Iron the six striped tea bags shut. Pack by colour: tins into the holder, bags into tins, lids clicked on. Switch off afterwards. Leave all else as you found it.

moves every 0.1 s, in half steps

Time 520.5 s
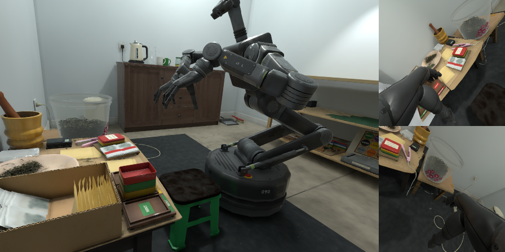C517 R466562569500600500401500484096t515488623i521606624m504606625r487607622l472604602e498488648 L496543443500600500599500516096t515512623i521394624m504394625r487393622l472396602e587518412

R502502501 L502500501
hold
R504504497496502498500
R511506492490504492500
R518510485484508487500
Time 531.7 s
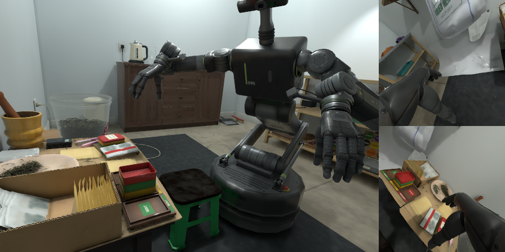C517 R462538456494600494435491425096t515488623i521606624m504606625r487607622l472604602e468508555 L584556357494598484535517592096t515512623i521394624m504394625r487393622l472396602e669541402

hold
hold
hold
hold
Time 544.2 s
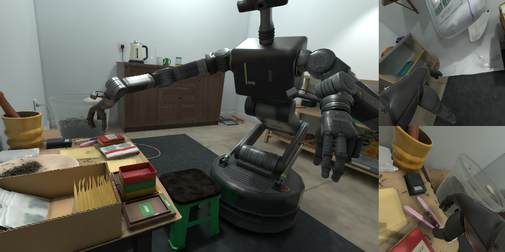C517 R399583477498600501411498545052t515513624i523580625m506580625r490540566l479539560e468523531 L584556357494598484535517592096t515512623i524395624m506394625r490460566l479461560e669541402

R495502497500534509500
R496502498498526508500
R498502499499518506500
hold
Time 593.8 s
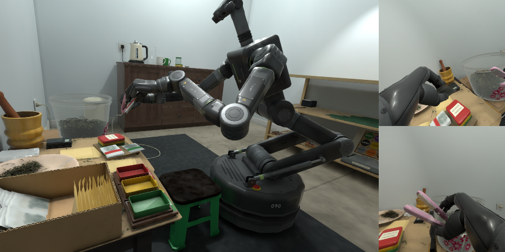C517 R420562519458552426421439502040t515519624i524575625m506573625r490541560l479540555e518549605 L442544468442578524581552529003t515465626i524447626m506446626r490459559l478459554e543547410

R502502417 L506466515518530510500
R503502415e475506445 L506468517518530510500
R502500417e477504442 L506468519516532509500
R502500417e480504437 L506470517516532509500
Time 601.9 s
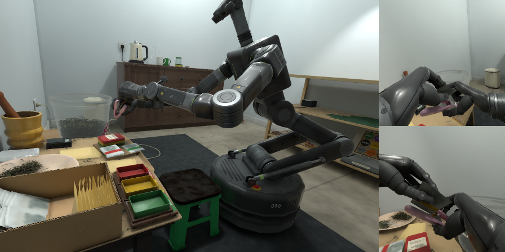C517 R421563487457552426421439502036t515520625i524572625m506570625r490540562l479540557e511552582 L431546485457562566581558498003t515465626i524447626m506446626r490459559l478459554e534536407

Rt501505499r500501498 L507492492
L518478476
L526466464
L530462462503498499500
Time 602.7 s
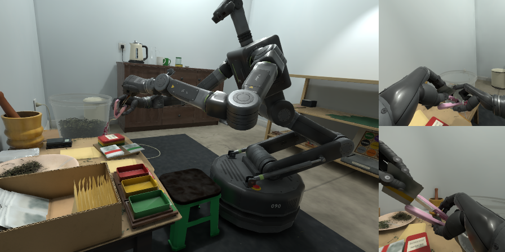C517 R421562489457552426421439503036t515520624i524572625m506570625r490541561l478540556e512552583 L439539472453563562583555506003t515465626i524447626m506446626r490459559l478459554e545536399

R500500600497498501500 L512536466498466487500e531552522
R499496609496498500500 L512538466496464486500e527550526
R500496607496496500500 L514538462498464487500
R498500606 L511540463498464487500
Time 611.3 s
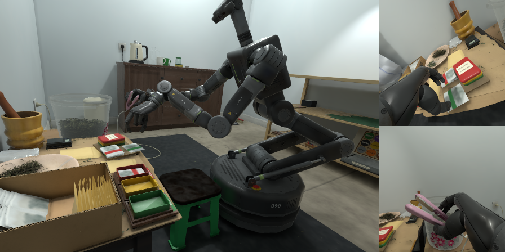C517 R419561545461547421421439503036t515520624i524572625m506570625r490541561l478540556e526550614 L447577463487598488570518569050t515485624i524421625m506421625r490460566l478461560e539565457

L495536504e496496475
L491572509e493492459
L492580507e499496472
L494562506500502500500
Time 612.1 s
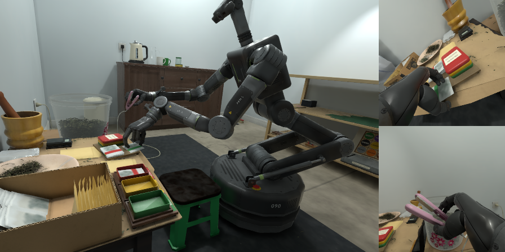C517 R419561545461547421421439503036t515520624i524572625m506570625r490541561l478540556e527550614 L445596465487598487571518568049t515485624i524421625m506421625r490460566l478461560e540565452

L498504495495504504500t500495500i500505500m500505500
L494504490493508508500t500495500
L492504489494508506500t500496500i500504500m500504500
L493502492t500496500i500504500m500504500
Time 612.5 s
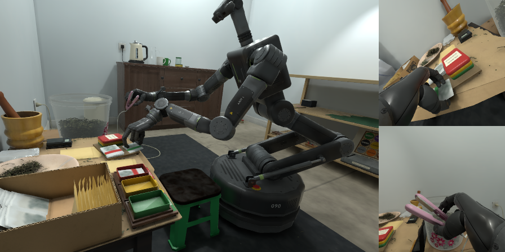C517 R419561545461547421421439503036t515520624i524572625m506570625r490541561l478540556e527550614 L444596463482597484573524564038t515480624i524426625m506427624r490460566l478461560e541565450

L494500494503500499500t500496500i500504500m500504501
L496498495506500494500t500496500i500504500
L496496495512500486500t500496500i500504500m500503501e477486487
L495494493517500482500t500496500i500504500m500504500e468478480
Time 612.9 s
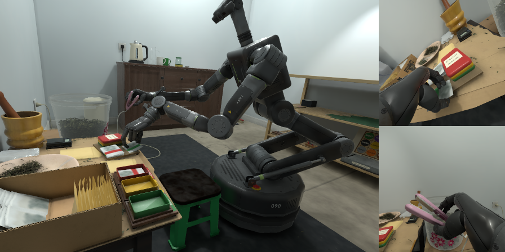C517 R419561545461547421421439503036t515520624i524572625m506570625r490541561l478540556e527550614 L443595462489599490574515565029t515476624i524431625m506432625r490460566l478461560e538564449

L493492492519500478500t500496500i500504500m501504500e467476486
L493492492520500477500t500496500i500504500m500504500e468476496
L492494493513500484500t500495500i500504500m500504500
L494494494506500494500t500498499i499500500m500501500
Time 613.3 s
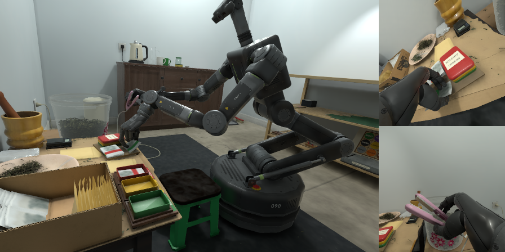C517 R419561545461547421421439503036t515520624i524572625m506570625r490541561l478540556e527550614 L442594461501600501575499566021t515472624i524435625m506436625r490460566l478461560e532559447

L496496495t500494499i499502500m500502500r500500498l501499498
L496496495499500502500m500502500r500500497
L499496497491500511500m500502499l501499497
L501496498483500523500t500497499i500502499m500502499r500500497
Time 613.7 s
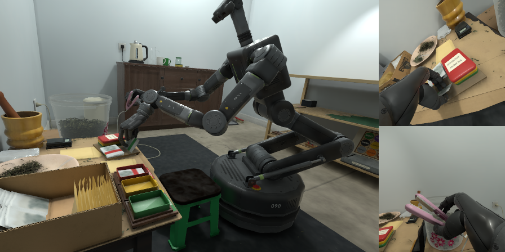C517 R419561545461547421421439503036t515520624i524572625m506570625r490541561l478540556e527550614 L441593460497600497575504566014t516466624i523437625m506438624r490460563l479460557e532559447

L503498499478500527500i500502499m500502499r500500497l500500498
L504498502477500526500i500502500l500500498
L504498505477500526500t500499500m500501500r500499498l500500498
L504500505481500522500t499501501m500502501r500500505l500501504
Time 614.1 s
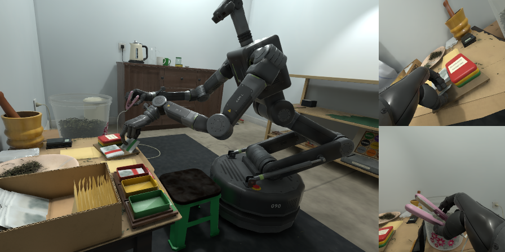C517 R419561545461547421421439503036t515520624i524572625m506570625r490541561l478540556e527550614 L440592460478596480572529563010t516465623i523439625m506440624r490459561l479460555e537563446

L502502501491500513500t499500502i500503501
Lm500503501
L503502499500500500500t500497500i500504500m500503500
L503500499t500496499
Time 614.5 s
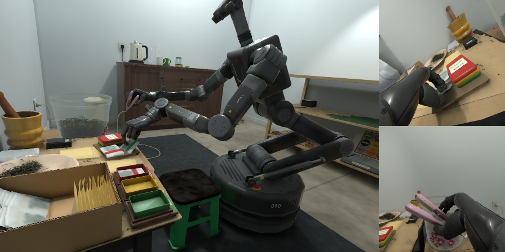C517 R419561545461547421421439503036t515520624i524572625m506570625r490541561l478540556e527550614 L440592460475594478571533562008t515465625i523442626m506443625r490460566l478461560e539563446

Lt501493498i500503499m500503499r500500497l501499498
hold
Lr500500497l501500497
Lr500500497l500500498
Ll500500498
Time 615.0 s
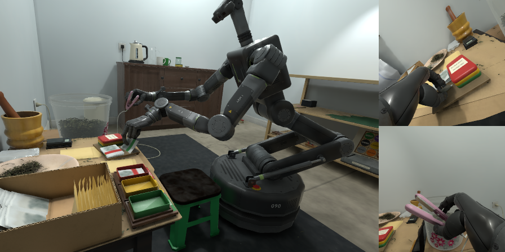C517 R419561545461547421421439503036t515520624i524572625m506570625r490541561l478540556e527550614 L440592460475594478571533563002t515461624i524443625m506444625r490460562l479461556e539563446

L502502501492500510500i500502499m500502499r500500497l500500498
L505502503480498523500r500499498l500499498
L507502504475498529500
L504502505476500528500r500499499l500499499
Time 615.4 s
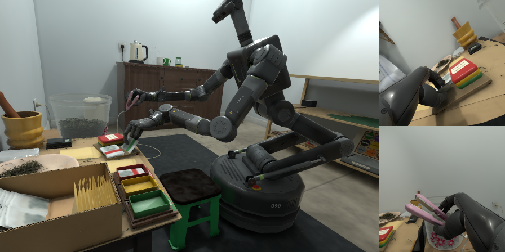C517 R419561545461547421421439503036t515520624i524572625m506570625r490541561l478540556e527550614 L441591460461585465563552557002t515461624i524444625m506444625r490459560l478460554e541565446

L503502504484500521500
hold
hold
hold
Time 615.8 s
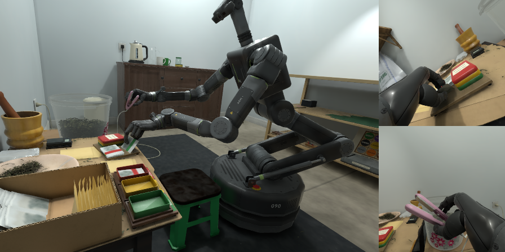C517 R419561545461547421421439503036t515520624i524572625m506570625r490541561l478540556e526550614 L440591460456581461560559554002t515461623i524444625m506444625r490459559l478459554e542566447

L501480498500504500500
L503458499502508501500
L503444499506512501500
L504442500510516503500e502492462
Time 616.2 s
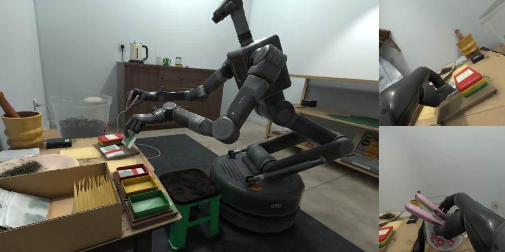C517 R419561545461547421421439503036t515520624i524572625m506570625r490541561l478540556e527550614 L441582461453582466563558552002t516461623i524444625m506444625r490459559l478459554e543565444

L504436502513522505500e505490453
L505430507515528506500e509488450
L505428507517530507500e509486450
R501500494 L505428507517530507500e506484448
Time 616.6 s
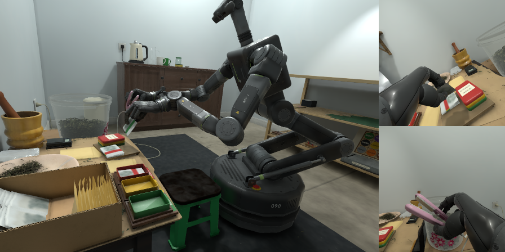C517 R419561545461547421421439503036t515520624i524572625m506570625r490541561l478540556e527550614 L441567463444582486570556545002t516461623i524444625m506444625r490459559l478459554e545563433

R501500464 L505430507517530507500e503480449
R503500433 L505428507517530507500
R502500417 L507426508517532507500
R502502417 L506430510517532507500
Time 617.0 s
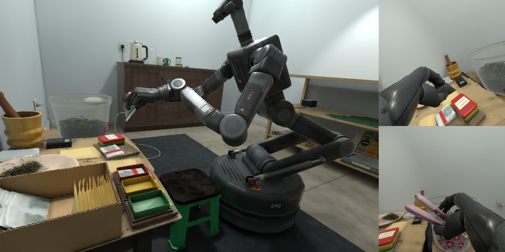C517 R419562531461547421421439502036t515520624i524572625m506570625r490541561l478540556e524551609 L442552466440579509577554534002t516461624i524444625m506444625r490459559l478459554e546558423

R503500415 L505442512518532505500
R503500415 L505452512518532505500
R502502417 L505460512517530507500
R502502417 L504464514517530507500e505468457
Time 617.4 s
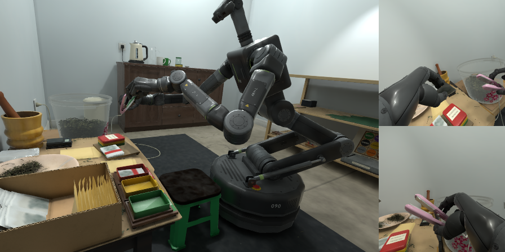C517 R420562513461547421421439502036t515520624i524572625m506570625r490541561l478540556e519553600 L443541469441574532581554523002t516461624i524444625m506444625r490459559l478459554e546553414

R502500417 L505468516517532507500
R504500418 L505468516517532507500
R504502418 L505470516518530505500
R503500420502500501500 L503470515518530505500
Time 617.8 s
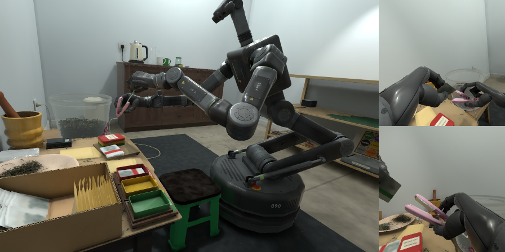C517 R420562495461547421421439502036t515520624i524572625m506570625r490541561l478540556e515554587 L443534474447566553582556511002t516461624i524444625m506444625r490459559l478459554e547545406

R502500437e485498453 L505476512513524505500
R502502460e491498467 L504484509509516505500
R502500480e495500484 L502492505
Re498500495
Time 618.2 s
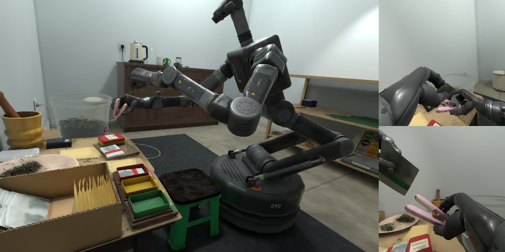C517 R421562487461548422421439502036t515520624i524572625m506570625r490541561l478540556e514554580 L444531476452562562581558506002t516461624i524444625m506444625r490459559l478459554e547540402

hold
hold
hold
hold
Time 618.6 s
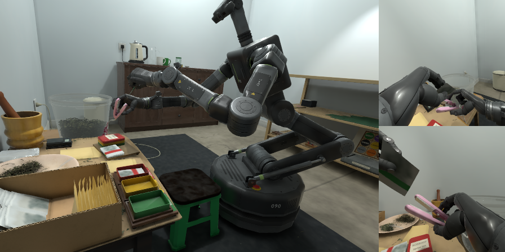C517 R421562487461548421421439502036t515520624i524572625m506570625r490541561l478540556e514554580 L444531476451562562581558506002t516461624i524444625m506444625r490459559l478459554e547540402

hold
hold
L504502502
hold
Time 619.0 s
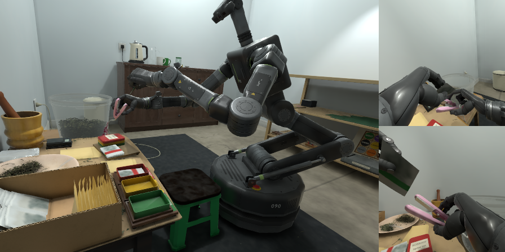C517 R421562487461548421421439502036t515520624i524572625m506570625r490541561l478540556e514555580 L444531476451562562581558506002t516461624i524444625m506444625r490459559l478459554e547540402

hold
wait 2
L489512499504510500500
L476524494508518502500
L473526492507514504500
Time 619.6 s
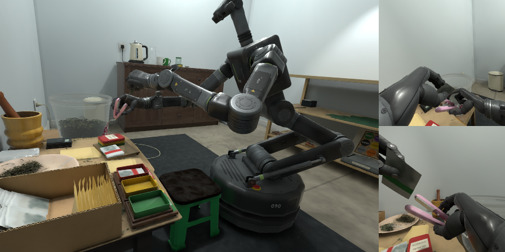C517 R421562487461548422421439502036t515520624i524572625m506570625r490541561l478540556e514554580 L442534476456560567582558502002t516461624i524444625m506444625r490459559l478459554e545536399

L478522499505508503500
L484520509
L487520516500502500500
L488522521
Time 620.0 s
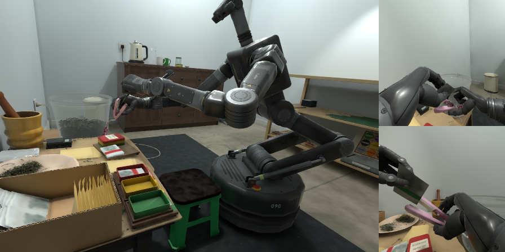C517 R421562487461548422421439502036t515520624i524572625m506570625r490541561l478540556e514555580 L438537476457558570581559501002t516461624i524444625m506444625r490459559l478459554e542533400

L488520521
L488520521
L488518521
L488518521
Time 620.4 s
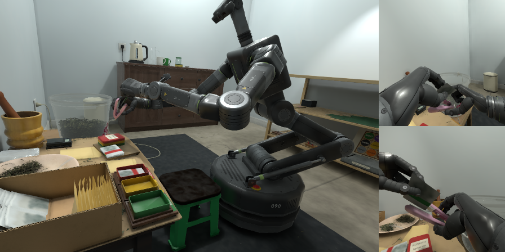C517 R421562487461548421421439502036t515520624i524572625m506570625r490541561l478540556e514554580 L435542481458558570581559500002t516461624i524444625m506444625r490459559l478459554e539536404

L489520519
L491516516
L494510511
hold
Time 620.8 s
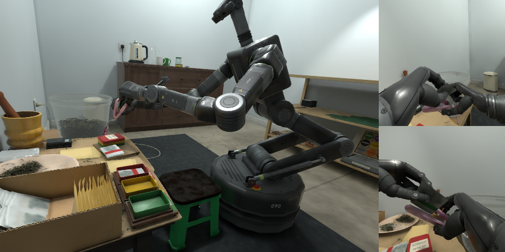C517 R421562487461548421421439502036t515520624i524572625m506570625r490541561l478540556e514554580 L432545484458558570581559500002t516461624i524444625m506444625r490459559l478459554e537539407

hold
hold
hold
Rt502508499i499496499m501496499
Rt503519496i499491498m500491497l501500499
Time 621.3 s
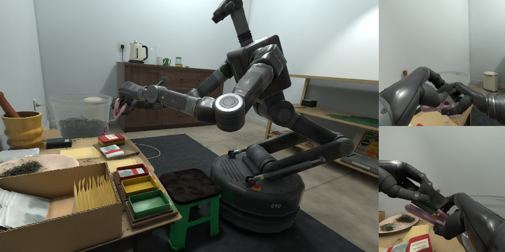C517 R421562487461548421421439502034t516521624i523571625m506569625r490541561l478540556e514554580 L432545484458558570581559500002t516461624i524444625m506444625r490459559l478459554e537539408

Rt503531491i498485496m500486494r500500499l501500498
Rt503533488i498484495m499485493r500501497
Rt502530489i498483495m499484494l500500498
Rr500501497l500500498
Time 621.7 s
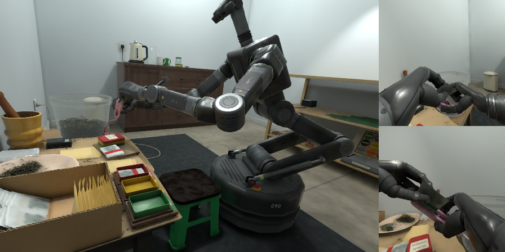C517 R421562487461548421421439502023t517528624i522567624m506565623r490542559l479540554e514555580 L432545484458558570581559500002t516461624i524444625m506444625r490459559l478459554e537539408

Rl500501498
Rt502531487m500486494r500501498
hold
hold
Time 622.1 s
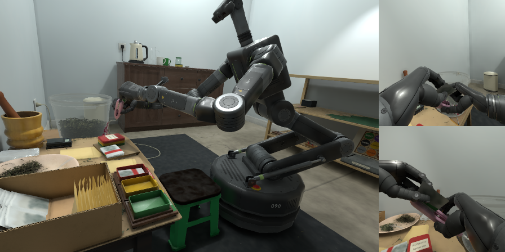C517 R421562487461548421421439502023t517527624i522566624m506564624r490543556l478541552e514555580 L432545484458558570581559500002t516461624i524444625m506444625r490459559l478459554e537539408

hold
hold
Rt501531488i499486496m499487495l500501499
hold
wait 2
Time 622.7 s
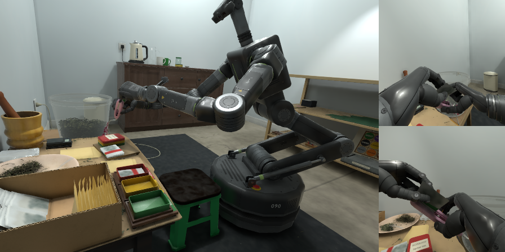C517 R421562487461548421421439502023t517527624i522566625m506564624r490543556l478542551e514555580 L432545484458558570581559500002t516461624i524444625m506444625r490459559l478459554e537539408

hold
hold
Rt500531488i499485495m500486494
hold
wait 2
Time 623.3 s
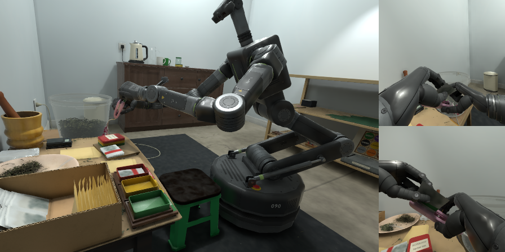C517 R421562487461548421421439502023t515527624i523566625m507565624r490543556l478542551e514555580 L432545484458558570581559500002t516461624i524444625m506444625r490459559l478459554e537539408

hold
hold
hold
hold
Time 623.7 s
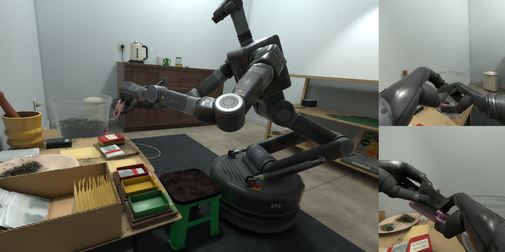C517 R421562487461548421421439502023t515527624i523566625m507565624r490543556l478542551e514554580 L432545484458558570581559500002t516461624i524444625m506444625r490459559l478459554e537539408

hold
hold
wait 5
Rt502524492i499490497m499489496
Rt500508498i500496499m500496499
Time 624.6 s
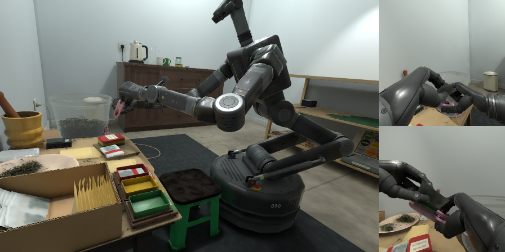C517 R421562487461548421421439502023t515527624i523566625m507565624r490543556l478542551e514554580 L432545484458558570581559500002t516461624i524444625m506444625r490459559l478459554e537539408

Rt500499500i500501500m500501500
Rt500499500
Rt500499500i500502500m500502500
Rt500501500i500502500m500502500
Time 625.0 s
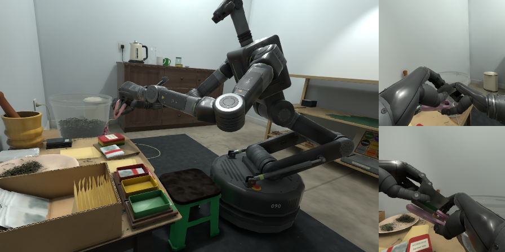C517 R421562487461548421421439502032t515521625i523569625m507568625r490543556l478542551e514555580 L432545484458558570581559500002t516461624i524444625m506444625r490459559l478459554e537539408

Rt500501499i500502500m500502500
Rt501503498m500502499
hold
Rt501504500i500500499r500497510l501497509
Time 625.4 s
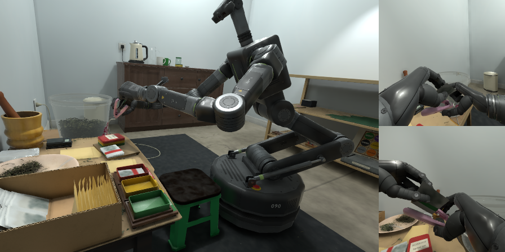C517 R421562487461548421421439502038t515518624i524572625m507571624r490543556l478542551e514555580 L432545484458558570581559500002t516461624i524444625m506444625r490459559l478459554e537539408

Rt501506500i500498500m499497500r500497508l501497508
Ri500497500r500499505l501498505
Rt500507500r500501499l500500499
Rm500498500r500501498
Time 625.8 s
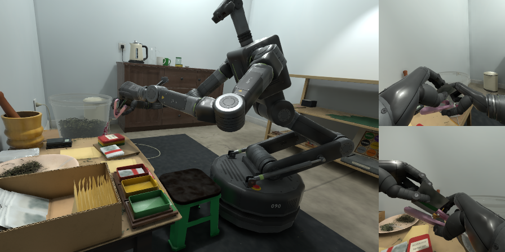C517 R421562487461548421421439502037t515519624i524572625m506570625r490541563l479539557e514555580 L432545484458558570581559500002t516461624i524444625m506444625r490459559l478459554e537539408

hold
hold
Rt500505499r500500499l500501499
L506494494
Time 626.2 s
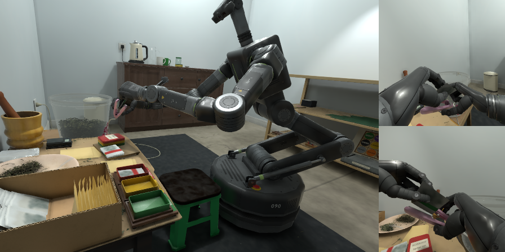C517 R421562487461548421421439502036t514520625i524572626m506570625r490541562l479539556e514555580 L432545484458558570581559500002t516461624i524444625m506444625r490459559l478459554e537539408

L517478477501500503500
L526466466
L527464463
L528472461501496498500
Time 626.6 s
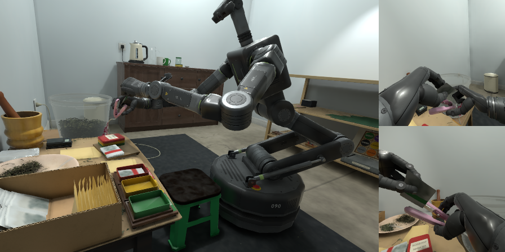C517 R421562487461548421421439502036t514520624i524572626m506570625r490541561l478540555e514554580 L436539478457557570580560501002t516461624i524444625m506444625r490459559l478459554e541535401

L528488458500488496500
R500502521 L525510454498478492500
R499500564497498501500 L524526449497470489500
R499500598496498500500 L523536446498466487500
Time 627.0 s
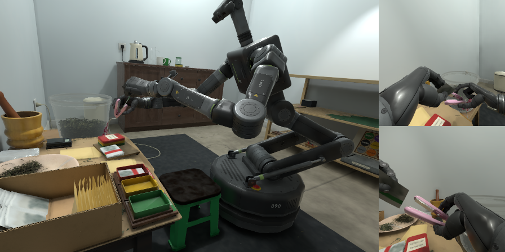C517 R420562493461548421421439502036t514520624i524572626m506570625r490541561l478540555e515555584 L442540468451560562583555512002t516461624i524444625m506444625r490459559l478459554e551543401

R499500609496498500500 L523540446499464486500e547550523
R500500607496496500500 L520540447497464485500
R499498609495496502500 L521540445497464485500
R499498609 L521542445499462486500
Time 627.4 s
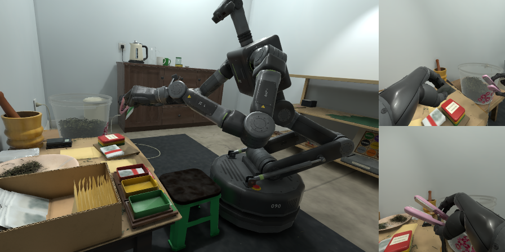C517 R420562516463545419421439502036t514520624i524572626m506570625r490541561l478540555e520554599 L446549455443567548582546533002t516461624i524444625m506444625r490459559l478459554e561553406

R498500606496498500500e528498545 L522542448498462487500
R497500608496496500500 L522540448496464486500
R499502605496496500500 L520538447497464485500
R499500589 L519536444497464485500
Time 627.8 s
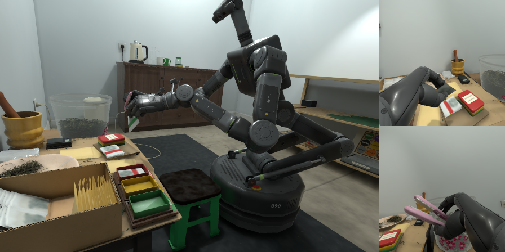C517 R419562536465543417421439502036t514520624i524572626m506570625r490541561l478540555e526553609 L450556445440573533576540551002t516461623i524444625m506444625r490459559l478459554e567559413

R500500546 L521530445499464486500
L520524443497464485500
L519520444497464485500e494508515
L518514446497464485500e489506512
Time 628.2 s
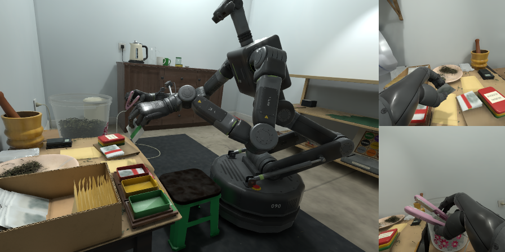C517 R419562545465542416421439503036t514520624i524572625m506570625r490541561l478540555e526553611 L455562430442580514562532572002t515461623i524444625m506444625r490459559l478459554e568562417

L519508444497464485500e484504512
L519504444497464485500e481502510
L520502443498464487500e477500508
L519502440498464487500
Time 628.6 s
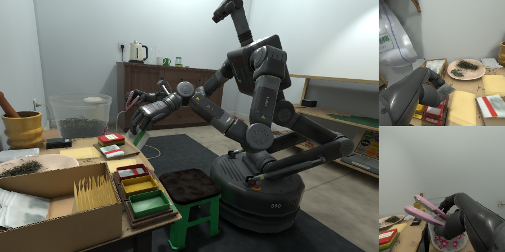C517 R419561545465542416421439503036t514520624i524572626m506570625r490541561l478540555e526552611 L460564417449586498544528586002t515461623i524444625m506444625r490459559l478459554e565563419

L519500440497464485500
L518498442497464485500
L518500442497464485500
L519500440497464485500
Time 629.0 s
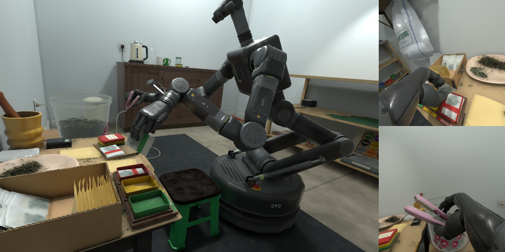C517 R419562545465542416421439503036t514520624i524572625m506570625r490541561l478540555e526553611 L464564404461591485523525594002t515461623i524444625m506444625r490459559l478459554e559562420

L519500440497464485500e466484495
L519500440499464486500e465482492
L518502439496464486500e466482495
L517506441496464486500e468482496
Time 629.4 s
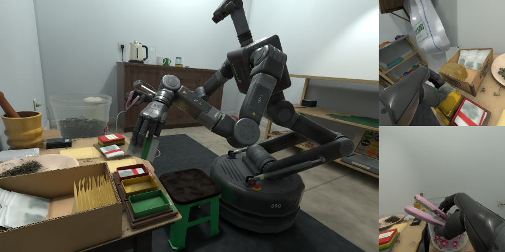C517 R419562545465542416421439503036t514520624i524572626m506570625r490541561l478540555e526553611 L469564391476594475499525597002t515461623i524444625m506444625r490459559l478459554e552559419

L518508439497464485500
L520512435499464486500
L522518432499466486500
L522524427496464486500
